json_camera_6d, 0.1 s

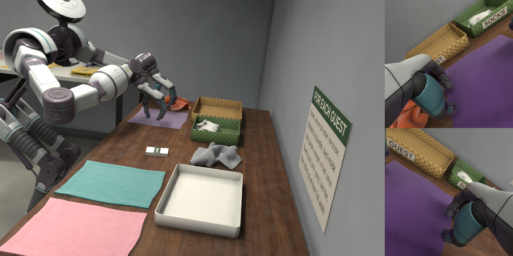R -193 -64 1798, -7 94 33, 99 11 -12, 34, tips 21 31 153, 30 85 155, 6 85 155. L -157 -138 2014, -7 94 33, -99 -11 11, 34, tips 22 -31 153, 30 -85 154, 6 -85 154. Base. Camera 1402, 9 -94 -33
{"right": {"position": [-0.193, -0.064, 1.798], "rotation": [0.147, -0.319, 0.936, 0.987, 0.114, -0.116], "gripper": 0.034, "thumb": [0.021, 0.031, 0.153], "index": [0.030, 0.085, 0.155], "middle": [0.006, 0.085, 0.155]}, "left": {"position": [-0.157, -0.138, 2.014], "rotation": [-0.145, 0.313, -0.939, -0.987, -0.114, 0.115], "gripper": 0.034, "thumb": [0.022, -0.031, 0.153], "index": [0.030, -0.085, 0.154], "middle": [0.006, -0.085, 0.154]}, "base": [0.000, 0.000, 0.000]}

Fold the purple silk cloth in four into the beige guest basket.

{"right": {"position": [-0.193, -0.055, 1.805], "rotation": [0.147, -0.320, 0.936, 0.987, 0.113, -0.117], "gripper": 0.034, "thumb": [0.021, 0.031, 0.153], "index": [0.030, 0.085, 0.155], "middle": [0.006, 0.086, 0.155]}, "left": {"position": [-0.158, -0.128, 2.019], "rotation": [-0.145, 0.313, -0.939, -0.987, -0.113, 0.115], "gripper": 0.034, "thumb": [0.022, -0.030, 0.153], "index": [0.030, -0.085, 0.154], "middle": [0.006, -0.085, 0.154]}, "base": [0.000, 0.000, 0.000]}
